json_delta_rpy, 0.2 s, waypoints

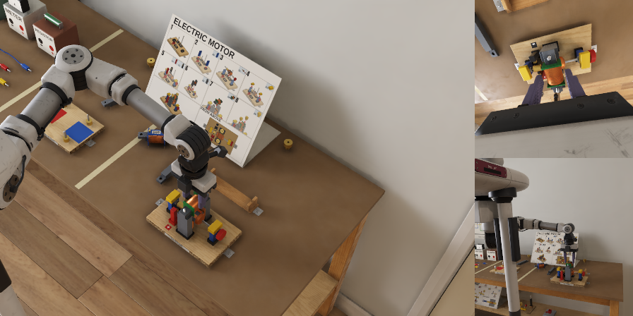R 619 -259 941, 1 0 -100, 0 -100 0, 43. Base. Camera -98 -890 2277, 52 36 -77, 62 -78 5

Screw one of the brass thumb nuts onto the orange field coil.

{"arm": {"position": {"x": -1.4, "y": 0.3, "z": 41.0}, "rotation": {"roll": 0.0, "pitch": 0.1, "yaw": 0.0}}, "base": {"forward": 0.1, "left": 0.0, "turn_left": 0.0}}
